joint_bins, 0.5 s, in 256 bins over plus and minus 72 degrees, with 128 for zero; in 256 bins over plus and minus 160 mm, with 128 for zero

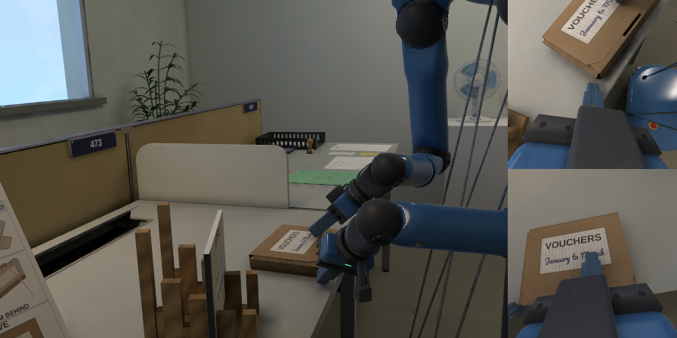R joints -51 -24 125 -46 -89 73, 357 -129 802, 66 -33 -68, -45 -89 0, 0. L joints -1 -19 117 42 -80 -95, 381 64 773, 28 -66 -70, -94 -4 -34, 0. Torso joints 608. Base. Camera 563 948 1176, -6 -98 -20, -100 7 -4

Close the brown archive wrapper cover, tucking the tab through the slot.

128 128 128 128 128 128 0 118 134 124 124 132 137 0 128 128 128 128
